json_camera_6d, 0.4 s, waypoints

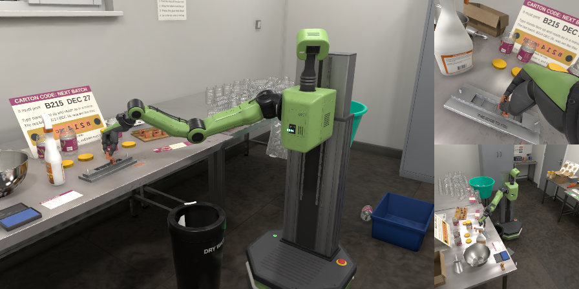R -453 30 1528, -16 98 10, -84 -19 51, 4, tips 16 34 124, 15 61 125, 7 45 62, -10 43 56. Base. Camera 614, -1 -94 -33
{"arm": {"position": [-0.453, 0.030, 1.528], "rotation": [-0.519, 0.008, -0.855, -0.840, -0.187, 0.509], "gripper": 0.004, "thumb": [0.016, 0.034, 0.124], "index": [0.015, 0.061, 0.125], "middle": [0.007, 0.045, 0.062], "ring": [-0.010, 0.043, 0.056]}, "base": [0.000, 0.000, 0.000]}

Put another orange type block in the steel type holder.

{"arm": {"position": [-0.454, 0.044, 1.532], "rotation": [-0.521, 0.016, -0.853, -0.839, -0.192, 0.509], "gripper": 0.000, "thumb": [0.017, 0.048, 0.119], "index": [0.018, 0.047, 0.120], "middle": [0.007, 0.045, 0.062], "ring": [-0.010, 0.043, 0.055]}, "base": [0.000, 0.000, 0.000]}
